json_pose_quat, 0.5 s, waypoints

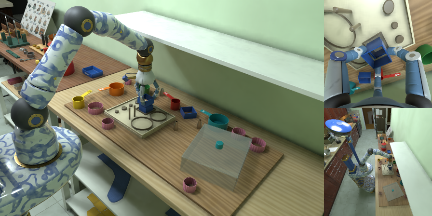R 572 -20 953, 7 1 -100, 86 50 6, 55, tips 0 -38 146, 27 16 145, -33 18 146. Base. Camera -218 -804 1585, 65 55 -52, 68 -73 6
{"arm": {"position": [0.572, -0.020, 0.953], "rotation": [0.027, 0.499, 0.866, 0.022], "gripper": 0.055, "thumb": [0.000, -0.038, 0.146], "index": [0.027, 0.016, 0.145], "middle": [-0.033, 0.018, 0.146]}, "base": [0.000, 0.000, 0.000]}

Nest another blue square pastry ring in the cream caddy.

{"arm": {"position": [0.575, -0.021, 0.947], "rotation": [0.028, 0.495, 0.868, 0.014], "gripper": 0.040, "thumb": [0.000, -0.023, 0.142], "index": [0.018, 0.010, 0.142], "middle": [-0.018, 0.003, 0.140]}}
